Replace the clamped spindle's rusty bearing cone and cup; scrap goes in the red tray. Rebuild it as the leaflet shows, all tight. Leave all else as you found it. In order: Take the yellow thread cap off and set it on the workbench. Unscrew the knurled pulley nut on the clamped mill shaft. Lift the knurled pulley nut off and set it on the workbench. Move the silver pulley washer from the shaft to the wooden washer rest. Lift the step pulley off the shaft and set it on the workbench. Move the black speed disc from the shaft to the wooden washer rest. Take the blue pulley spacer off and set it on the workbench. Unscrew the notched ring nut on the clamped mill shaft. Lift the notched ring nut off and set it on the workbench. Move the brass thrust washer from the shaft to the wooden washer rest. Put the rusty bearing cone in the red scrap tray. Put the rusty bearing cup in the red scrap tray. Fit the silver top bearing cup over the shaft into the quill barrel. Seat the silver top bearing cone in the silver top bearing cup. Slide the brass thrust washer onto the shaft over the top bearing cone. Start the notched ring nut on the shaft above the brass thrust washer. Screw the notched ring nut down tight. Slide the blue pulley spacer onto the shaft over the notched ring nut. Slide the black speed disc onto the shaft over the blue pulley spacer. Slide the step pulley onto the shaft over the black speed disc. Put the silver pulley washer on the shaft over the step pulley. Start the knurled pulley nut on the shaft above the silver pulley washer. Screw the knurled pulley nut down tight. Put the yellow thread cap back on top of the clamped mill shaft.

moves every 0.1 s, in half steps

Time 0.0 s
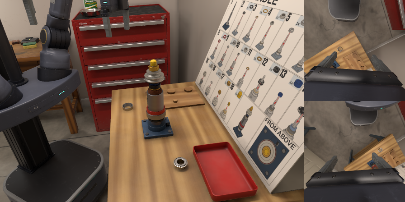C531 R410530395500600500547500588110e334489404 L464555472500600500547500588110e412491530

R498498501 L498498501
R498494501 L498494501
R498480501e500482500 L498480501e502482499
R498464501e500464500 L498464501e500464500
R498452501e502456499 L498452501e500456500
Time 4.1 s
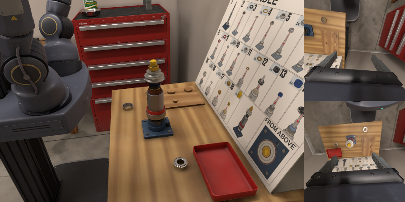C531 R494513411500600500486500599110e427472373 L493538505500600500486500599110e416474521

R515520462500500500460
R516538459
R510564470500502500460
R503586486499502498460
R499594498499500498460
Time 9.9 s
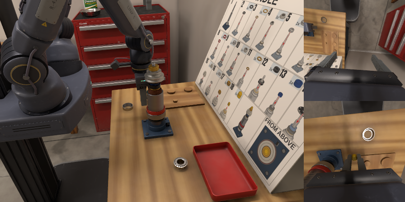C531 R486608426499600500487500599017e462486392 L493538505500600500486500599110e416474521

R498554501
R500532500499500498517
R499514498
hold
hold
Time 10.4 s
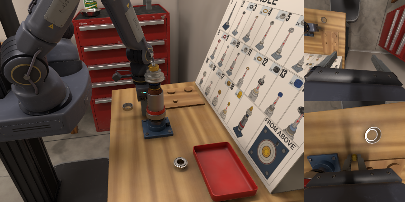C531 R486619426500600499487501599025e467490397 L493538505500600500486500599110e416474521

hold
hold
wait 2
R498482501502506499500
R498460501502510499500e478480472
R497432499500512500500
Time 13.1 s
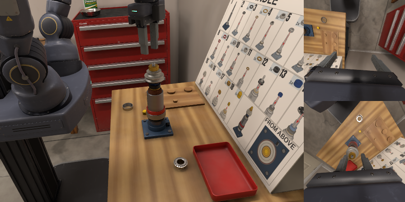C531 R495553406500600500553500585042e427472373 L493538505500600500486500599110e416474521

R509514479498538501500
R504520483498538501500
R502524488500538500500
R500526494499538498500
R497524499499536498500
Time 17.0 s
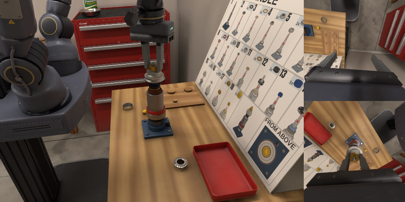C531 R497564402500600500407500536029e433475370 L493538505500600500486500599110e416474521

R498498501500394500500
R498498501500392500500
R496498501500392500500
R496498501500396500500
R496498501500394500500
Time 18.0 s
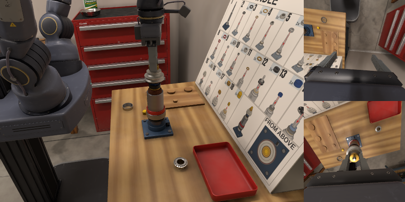C531 R497564402500600500501500400029e434476366 L493538505500600500486500599110e416474521

R496500500500476500500
hold
R500498500500508500500
R500498500500548500500
R498498501500590500500
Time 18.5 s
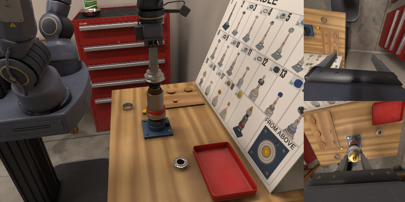C531 R497564402500600500506500400039e434476367 L493538505500600500486500599110e416474521

R497498499500610500500
R497498499500612500500
R498498501499612498500
R498498501499612498500
R498500501500612500500
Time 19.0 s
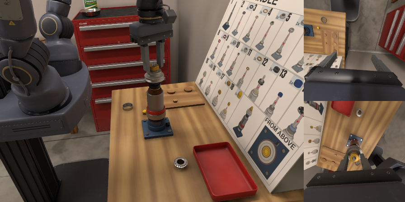C531 R497564402500600500413500451037e433475369 L493538505500600500486500599110e416474521

R498500501500610500500
R498498501500612500500
R497498499500612500500
R497498499500614500500
R498500501500612500500
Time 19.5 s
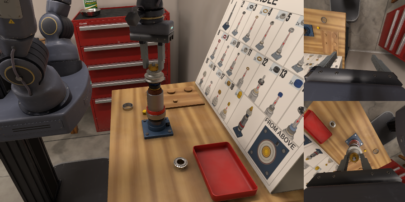C531 R497564402500600500413500550037e432474371 L493538505500600500486500599110e416474521

R498500501500614500500
R497498499500612500500
R497498499500614500500
R498498501500612500500
R498500501500612500500
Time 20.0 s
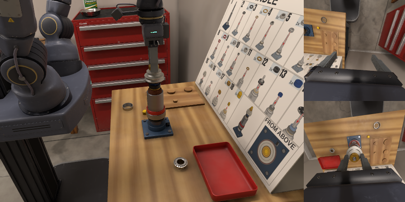C531 R497564402500600500490500599037e432474373 L493538505500600500486500599110e416474521

R498500501500612500500
R498498501500610500500
R497498499499612498500
R497498499499612498500e500500500
R498498501500612500500
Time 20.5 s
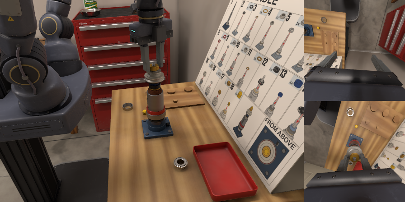C531 R497564402500600500581500558037e431473374 L493538505500600500486500599110e416474521

R499500498500612500500
R498500501500614500500
R498498501500612500500
R498498501499602498500
R497498499499566498500
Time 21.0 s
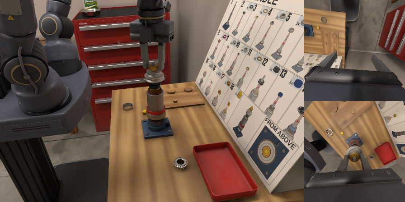C531 R497564402500600500592500460037e431473376 L493538505500600500486500599110e416474521

hold
R497500499500504500500
R498500501500500500463
hold
hold
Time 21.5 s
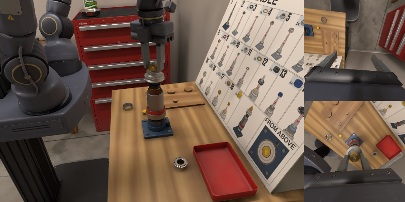C531 R497564402500600500582500443030e431472376 L493538505500600500486500599110e416474521

hold
hold
hold
R498498501500454500500
R498498501500406500500
R498498501500390500500
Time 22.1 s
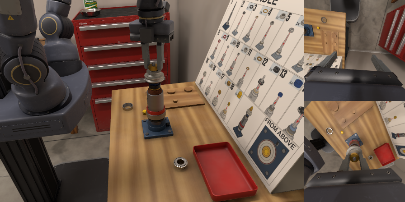C531 R497564402500600500596500473029e431473375 L493538505500600500486500599110e416474521

R498498501500388500500
R498498501500390500500
R498498501500386500500
R498498501501386502500
R498498501500386500500
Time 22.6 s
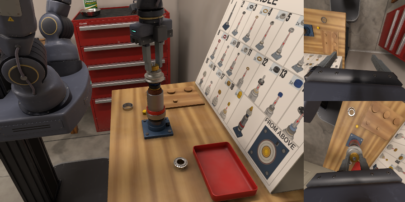C531 R497564402500600500571500570029e432473373 L493538505500600500486500599110e416474521

R498498501500390500500
R498498501500388500500
R498498501500388500500
R498498501500388500500
R498498501500386500500
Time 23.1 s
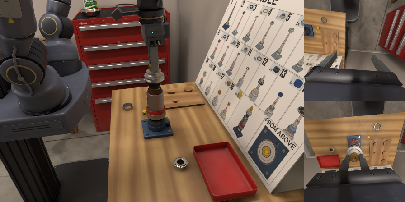C531 R497564402500600500475500597029e432474372 L493538505500600500486500599110e416474521

R498498501500390500500
R498498501500388500500
R498498501500388500500
R498498501500386500500
R498498501500388500500
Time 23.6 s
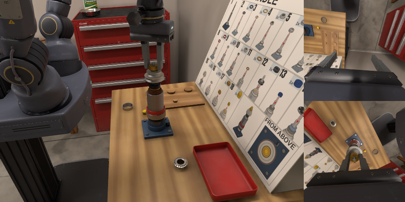C531 R497564402500600500407500538029e433475370 L493538505500600500486500599110e416474521

R498498501500388500500
R498498501500386500500
R498498501500388500500
R498498501500390500500
R498498501500386500500
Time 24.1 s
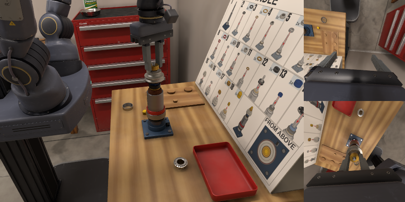C531 R497564402500600500421500439029e433476368 L493538505500600500486500599110e416474521

R498498501500386500500
R498498501500386500500
R498498501500398500510
R498498501500434500508
R498498501500474500500
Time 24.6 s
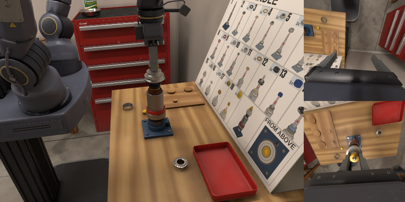C531 R497564402500600500509500400029e434477366 L493538505500600500486500599110e416474521

hold
R497498499500508500500
R497500499500548500500
R497500499500588500500
R498498501499606498500
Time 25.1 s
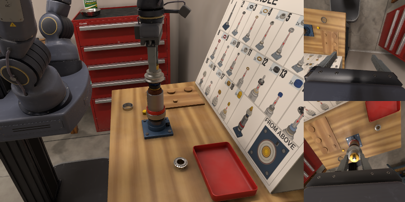C531 R497564402500600500478500402037e434476367 L493538505500600500486500599110e416474521

R496498501499612498500
R496498500500612500500
R497498499500614500500
R500498500500610500500
R498500501500612500500
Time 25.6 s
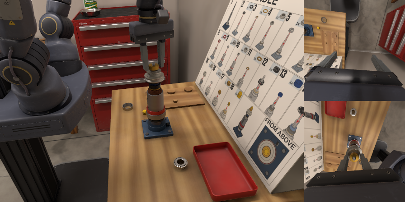C531 R497564402500600500405500470037e433475369 L493538505500600500486500599110e416474521

R498500501500612500500
R498498501500612500500
R498498501500612500500
R497498499499612498500
R497500499499612498500
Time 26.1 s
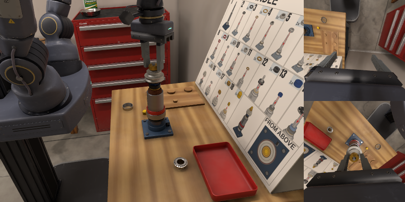C531 R497564402500600500419500559037e432474371 L493538505500600500486500599110e416474521

R498500501500612500500
R498498501500612500500
R498498501500610500500
R497498499500614500500
R497500499500612500500
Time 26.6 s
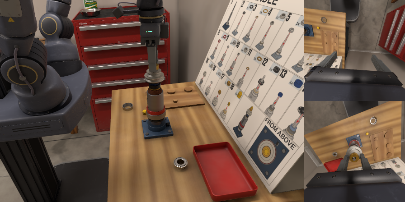C531 R497564402500600500521500598037e432474373 L493538505500600500486500599110e416474521

R498500501500614500500
R498498501500612500500
R498498501499614498500
R497498499499612498500
R497498499502610499500
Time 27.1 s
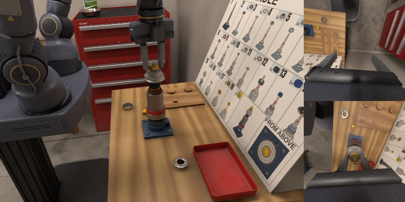C531 R497564402500600499595500531037e431473375 L493538505500600500486500599110e416474521

R497498499502612499500
R498500501500614500500
R498500501500604500500
R498498501499566498500e502502499
hold
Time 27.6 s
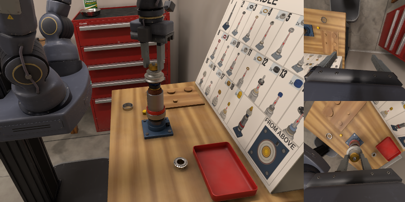C531 R497564402500600500583500444037e431472376 L493538505500600500486500599110e416474521

hold
R497500499500500500463
hold
hold
R498498501
hold
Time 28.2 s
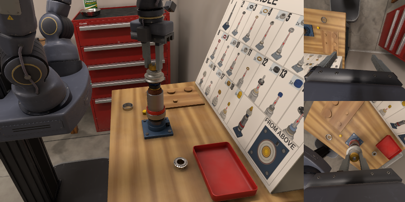C531 R497564402500600500582500443029e431472376 L493538505500600500486500599110e416474521

hold
hold
hold
R498498501500452500500
R498498501500406500500
R498498501500390500500
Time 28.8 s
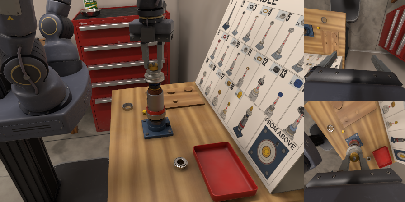C531 R497564402500600500599500484028e431473375 L493538505500600500486500599110e416474521

R498498501500388500500
R496498501500390500500
R496498501500388500500
R496498501500388500500
R496498501500388500500
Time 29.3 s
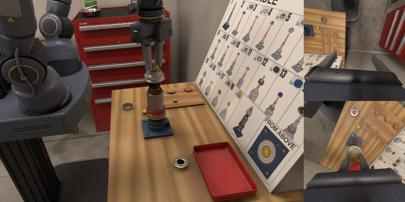C531 R497564402500600500564500577028e431473373 L493538505500600500486500599110e416474521

R496498501500386500500
R496498501500390500500
R496498501500386500500
R496498500500386500500
R496498500500390500500
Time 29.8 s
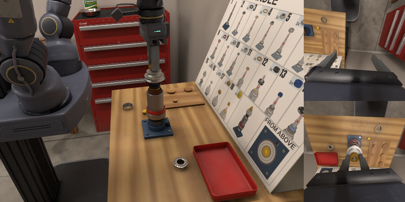C531 R498564402500600500475500597028e432474372 L493538505500600500486500599110e416474521

R496498500498388501500
R496498500498388501500
R496498500500388500500
R496498500500386500500
R496498500500388500500
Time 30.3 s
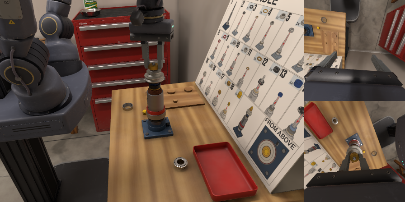C531 R497564402500600500402500518028e432475370 L493538505500600500486500599110e416474521

R497498499500386500500
R497498499500386500500
R497498499500386500500
R497498499500388500500
R497498499500390500500
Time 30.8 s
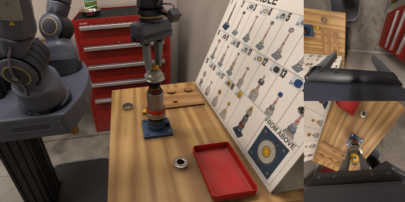C531 R497564402500600500435500424028e433476368 L493538505500600500486500599110e416474521

R497498499500386500500
R497498499500386500500
R498498501500394500510
R498498501500432500508
R498498501500474500500
